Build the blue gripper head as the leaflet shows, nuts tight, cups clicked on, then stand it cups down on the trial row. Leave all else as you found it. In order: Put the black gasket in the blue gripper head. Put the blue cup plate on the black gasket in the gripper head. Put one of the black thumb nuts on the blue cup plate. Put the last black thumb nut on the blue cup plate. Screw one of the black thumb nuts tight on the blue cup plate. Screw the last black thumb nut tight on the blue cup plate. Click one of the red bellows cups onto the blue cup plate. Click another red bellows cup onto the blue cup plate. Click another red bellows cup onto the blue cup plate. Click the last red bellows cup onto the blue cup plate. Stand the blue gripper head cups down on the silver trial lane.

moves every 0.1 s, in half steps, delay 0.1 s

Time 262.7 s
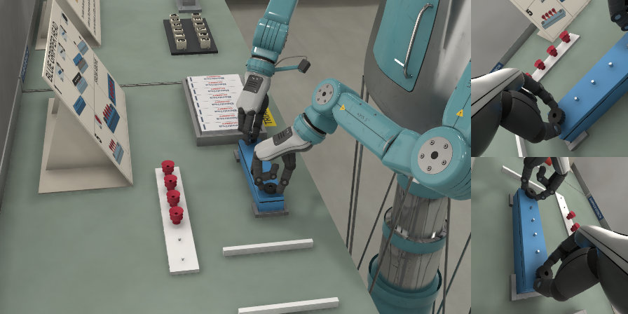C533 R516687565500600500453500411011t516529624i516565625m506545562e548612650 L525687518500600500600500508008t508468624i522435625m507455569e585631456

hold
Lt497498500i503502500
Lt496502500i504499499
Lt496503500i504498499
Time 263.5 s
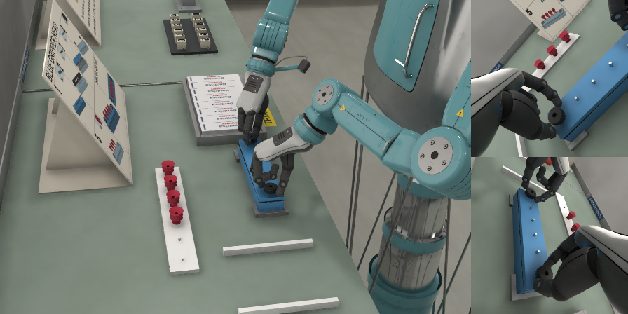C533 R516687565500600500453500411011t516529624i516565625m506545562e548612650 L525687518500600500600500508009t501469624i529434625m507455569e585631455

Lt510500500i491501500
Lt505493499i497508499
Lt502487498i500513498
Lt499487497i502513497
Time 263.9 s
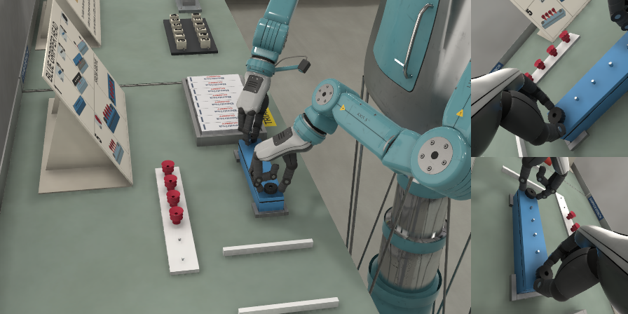C533 R516687565500600500453500411011t516529624i516565625m506545562e548612650 L525687518500600500600500508013t515472624i515432625m507455569e585631455

Lt498488497
Lt498488497i503511497
Lt497488497i504511497
Lt497487497i505512497
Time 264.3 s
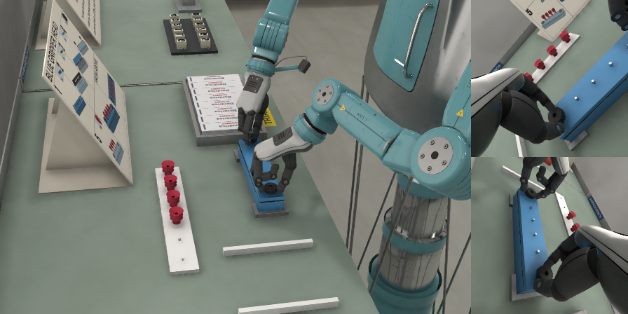C533 R516687565500600500453500412011t516529624i516565625m506545562e548612650 L525687518500600500600500508010t513470624i516434625m507455569e585631455

Lt497486497i505513497
Lt498486498i504513497
Lt499485498i502514497
hold
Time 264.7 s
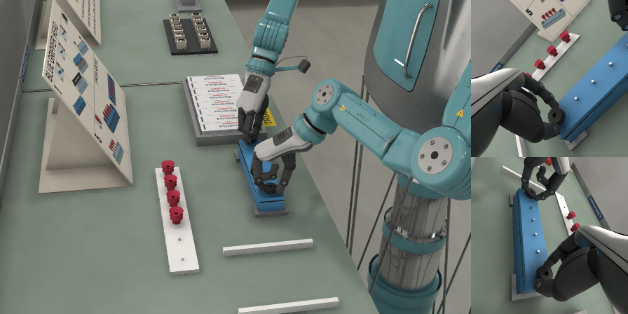C533 R516687565500600500453500412011t516529624i516565625m506545562e548612650 L525687518500600500600500508007t506468624i524436625m507455569e585631455

Lt497497500i503503500
Lt496500500i504500500
Lt495502500i504499499
Lt498503499i501497499
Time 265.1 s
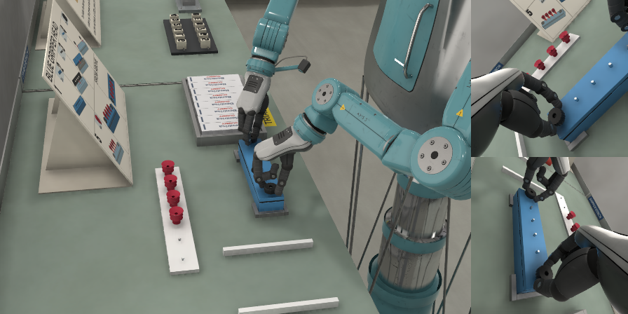C533 R516687565500600500453500412011t516529624i516565625m506545562e548612650 L525687518500600500600500508004t501465624i529438626m507455569e585631456

Lt504506500i495494500
Lt512508500i489492500
Lt515507500i486494500
Lt512503500i489499500
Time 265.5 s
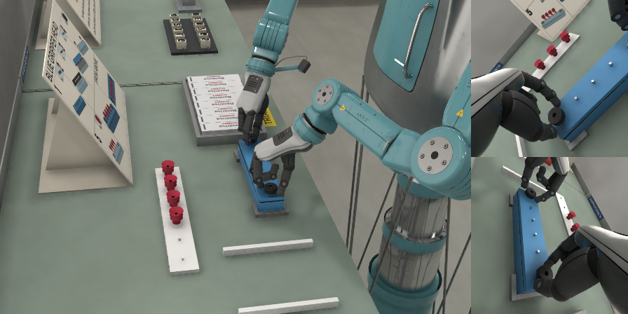C533 R516687565500600500453500412011t516529624i516565625m506545562e548612650 L525687518500600500600500508011t504470624i526432625m507455569e585631455

Lt507496499i495505499
Lt503489498i499512498
Lt502486497i501513497
Lt498488498
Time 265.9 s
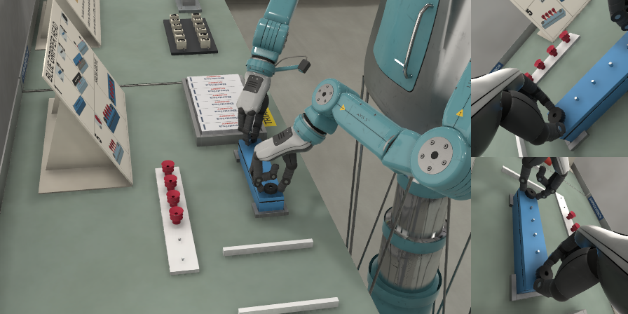C533 R516687565500600500453500412011t516529624i516565625m506545562e548612650 L525687518500600500600500508012t515471624i516433625m507455569e585631455

Li503511498
Lt497488497
Lt497488497i505512497
Lt496487497i504513497
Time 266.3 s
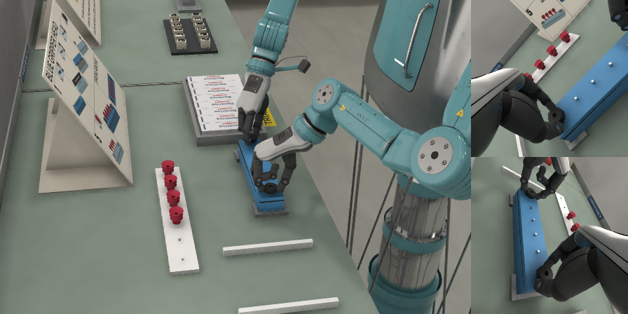C533 R516687565500600500453500412011t516529624i516565625m506545562e548612650 L525687518500600500600500508010t512470624i517434625m507455569e585631455

Lt497486498i505514497
Lt498485498
Lt500485498i502514496
hold
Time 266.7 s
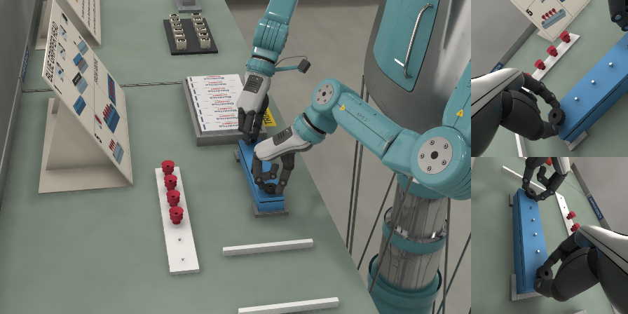C533 R516687565500600500453500412011t516529624i516565625m506545562e548612650 L525687518500600500600500508005t504466624i526437626m507455569e585631455

Lt497499500i503502500
Lt496502500i504499500
Lt497504500i503498500
Lt501506500i498495499
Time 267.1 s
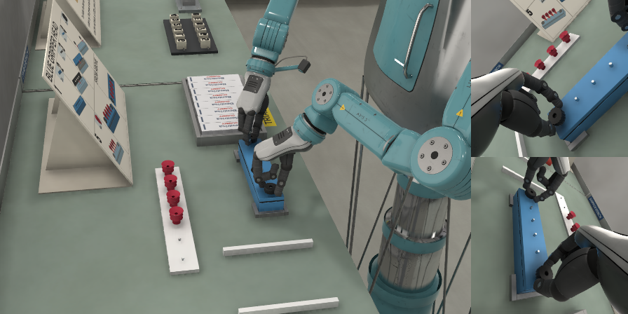C533 R516687565500600500453500412011t516529624i516565625m506545562e548612650 L525687518500600500600500508004t500465624i531437625m507455569e585631456

Lt509508500i491493500
Lt514508500i486493500
Lt514504500i487497500
Lt508499499i492502499
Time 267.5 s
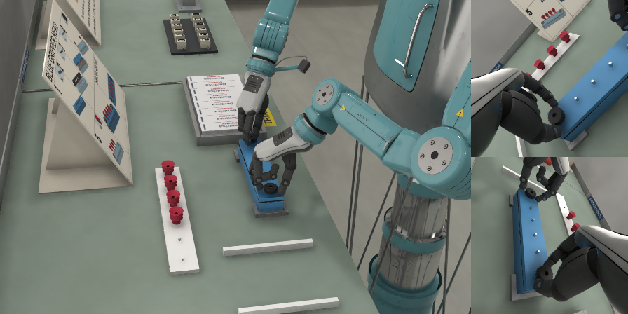C533 R516687565500600500453500412011t516529624i516565625m506545562e548612650 L525687518500600500600500508015t510473624i520430625m507455569e585631455

Lt504491498i498509498
Lt502487498i501513498
Lt499488498i502512498
Lt498489498
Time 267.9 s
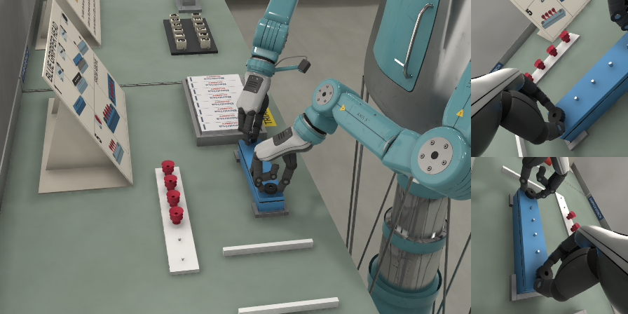C533 R516687565500600500453500412011t516529624i516565625m506545562e548612650 L525687518500600500600500508011t515470624i515434625m507455569e585631455

Lt497489497i503511497
Lt497488497i504512497
Lt497487497i505512497
Lt497486498i505513497
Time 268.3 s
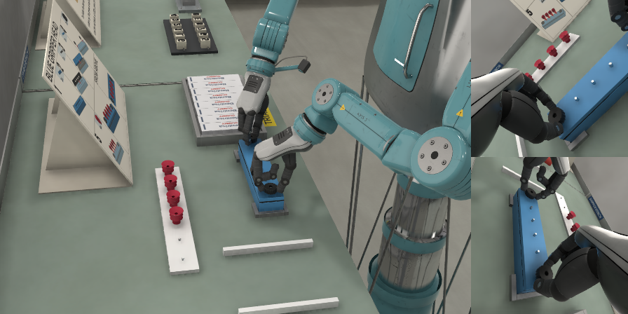C533 R516687565500600500453500412011t516529624i516565625m506545562e548612650 L525687518500600500600500508010t511470624i519434625m507455569e585631455

Lt497485498i503513497
L500502500i502514497
Lt500486498
Lt497497499i503503499
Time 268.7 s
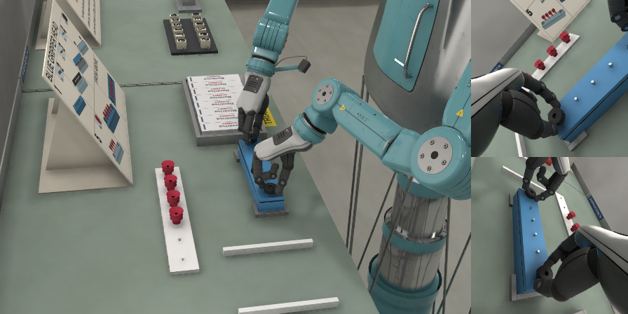C533 R516687565500600500453500412011t516529624i516565625m506545562e548612650 L525687518500600500600500508004t504466625i527437626m507455569e585631456

Lt495501500i503500500
Lt496502500i504499500
Lt499504500i500497500
Lt506507500i494494500
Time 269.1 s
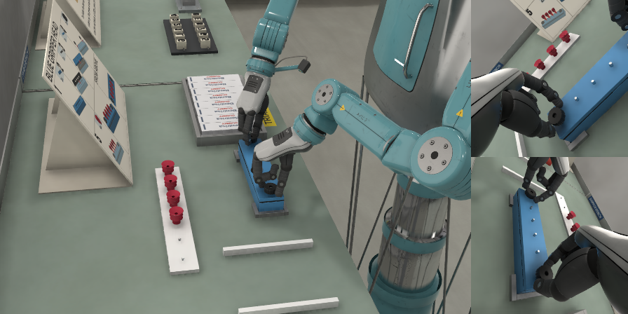C533 R516687565500600500453500412011t516529624i516565625m506545562e548612650 L525687518500600500600500508005t499466624i531437626m507455569e585631456

Lt513508500i488492500
Lt515507500i486494500
Lt511501499i490499499
Lt505494499i495507499
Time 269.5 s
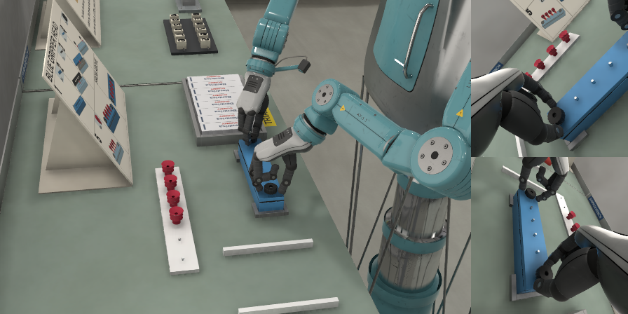C533 R516687565500600500453500412011t516529624i516565625m506545562e548612650 L525687518500600500600500508016t512474625i518430626m507455569e585631455

Lt502488498i499512498
Lt501487498i501513498
Lt498488497i502511497
Li503511497
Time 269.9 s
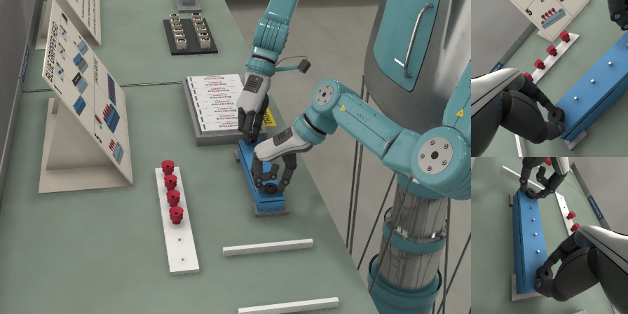C533 R516687565500600500453500412011t516529624i516565625m506545562e548612650 L525687518500600500600500508011t515470624i515434625m507455569e585631455

Lt497488497i504511497
Lt497487497i505512497
Lt496486498i505512497
Lt497485498i504513497
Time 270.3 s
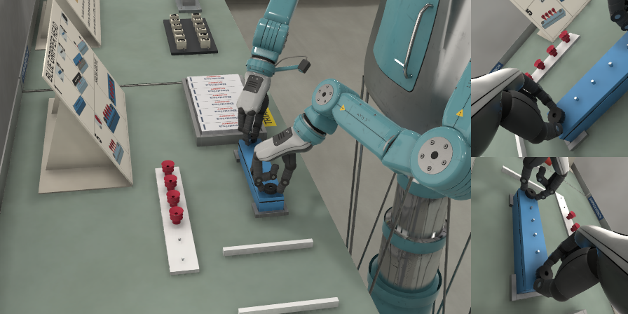C533 R516687565500600500453500412011t516529624i516565625m506545562e548612650 L525687518500600500600500508009t510469624i520435625m507455569e585631456

Lt498485498i503514497
Lt500485498
Li500513496
Lt496500499i503501499
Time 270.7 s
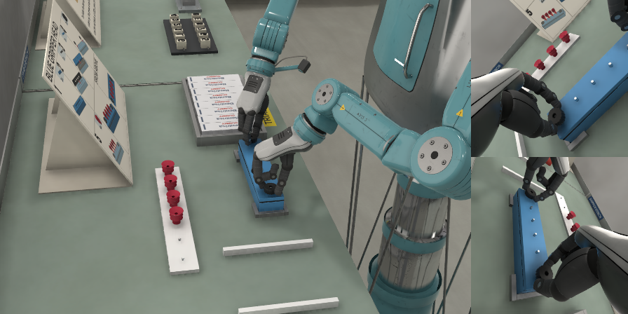C533 R516687565500600500453500412011t516529624i516565625m506545562e548612650 L525687518500600500600500508003t503465625i527438626m507455569e585631456

Lt495502499i504499499
Lt497504500i502497500
Lt503507500i497494500
Lt511508500i490493500
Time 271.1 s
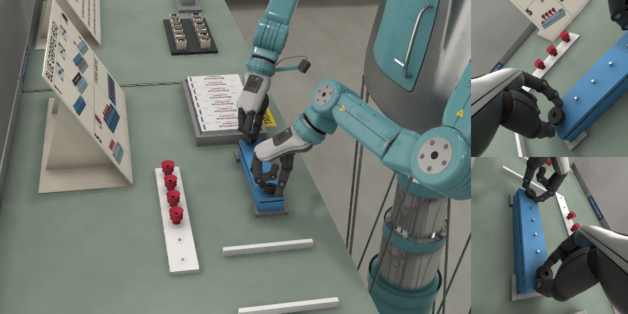C533 R516687565500600500453500412011t516529624i516565625m506545562e548612650 L525687518500600499600500508005t499466624i531437625m507455569e585631456

Lt515507500i486493500
Lt513504500i488497500
Lt507497499i493504499
Lt503490498i498511498
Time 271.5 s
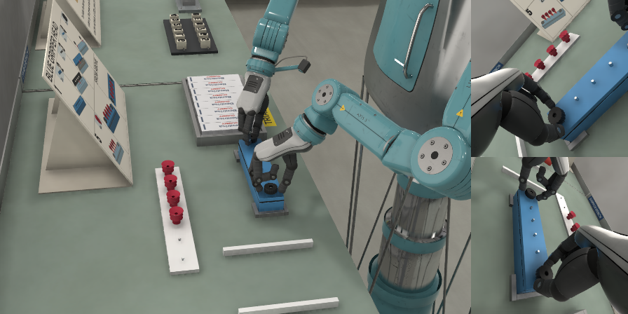C533 R516687565500600500453500412011t516529624i516565625m506545562e548612650 L525687518500600500600500508016t514473624i517430625m507455569e585631455

Lt501487498i500514498
Lt499488498i502512498
Lt498488498
Lt498488497i504511497
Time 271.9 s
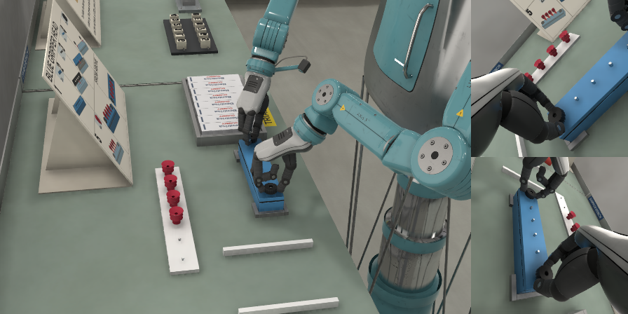C533 R516687565500600500453500412011t516529624i516565625m506545562e548612650 L525687518500600500600500508011t514470624i515434625m507455569e585631455

Lt497487497i504511497
Lt497487497i505512497
Lt497486497i505513496
Lt498485498i504513497
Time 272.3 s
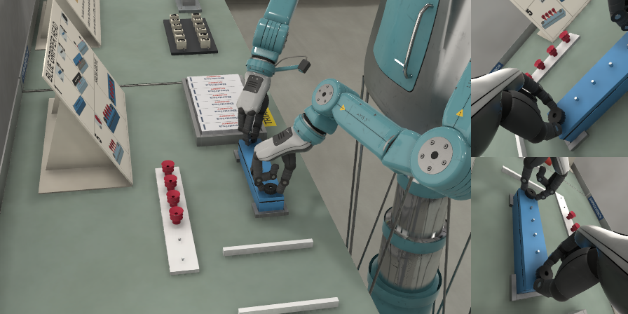C533 R516687565500600500453500412011t516529624i516565625m506545562e548612650 L525687518500600500600500508009t509469624i521435625m507455569e585631456

Lt499485498i502514497
Lt501486498
Lt497498500i503502500
Lt496502500i504499499
